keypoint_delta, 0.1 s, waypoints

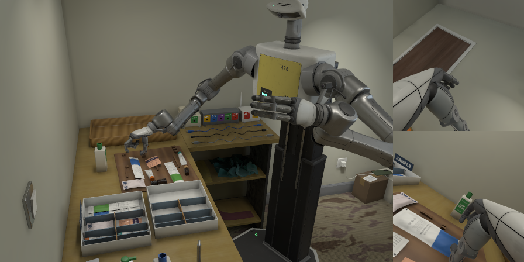R -307 860 1609, -26 95 -20, -91 -31 -29, 35, tips 14 15 126, 16 86 127, 7 47 81, -11 43 71. L 173 320 889, -94 2 33, 32 35 88, 104, tips 9 10 133, 25 -112 135, 7 -113 135, -11 -113 131. Base. Camera 930, 0 41 91, 100 -1 0

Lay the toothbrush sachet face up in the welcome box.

R500519499500500500500500500t500500500i500500500m499500500r500500500 L501501499499498500499499500 B500500500
